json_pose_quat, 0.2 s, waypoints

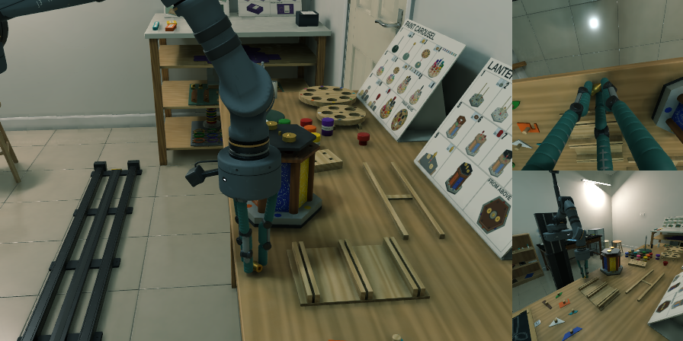R 634 -38 840, 2 -3 -100, -56 82 -3, 21. Base. Camera 569 -766 1360, 9 90 -43, 100 -10 0
{"arm": {"position": [0.634, -0.038, 0.840], "rotation": [0.006, -0.295, 0.955, -0.016], "gripper": 0.021}, "base": [0.000, 0.000, 0.000]}

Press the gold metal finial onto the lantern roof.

{"arm": {"gripper": 0.014}}
